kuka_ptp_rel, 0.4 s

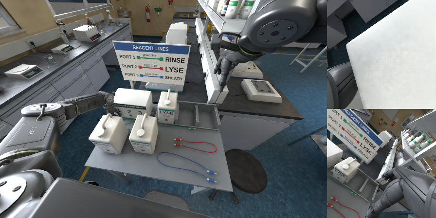R joints 146 36 -118 117 97 -69 76, 460 -96 488, 0 0 -100, 100 0 0, 81, tips 13 -10 103, 18 89 104, 3 90 105, -11 90 102, -24 88 86. L joints 66 53 -96 58 87 -61 113, 542 431 58, 19 -54 -82, 20 -80 57, 8, tips 8 -34 103, 14 -55 106, -1 -53 105, -9 -36 47, -18 -35 42. Torso joints 870. Base. Camera 125 18 688, 65 13 -75, 20 -98 0

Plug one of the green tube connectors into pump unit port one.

L: PTP_REL {A1 -0.03, A2 -0.69, A3 0.19, A4 -1.25, A5 0.27, A6 -0.15, A7 -0.65}
L: GRIP(0.0)
